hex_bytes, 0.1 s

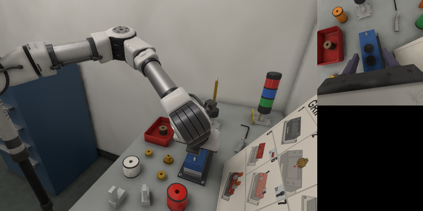R 123 343 421, 29 74 61, 90 0 -43, 66. Base. Camera 409, -1 44 90, 100 2 0

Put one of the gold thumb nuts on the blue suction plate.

83C7CF7367E87B48609EB800800800
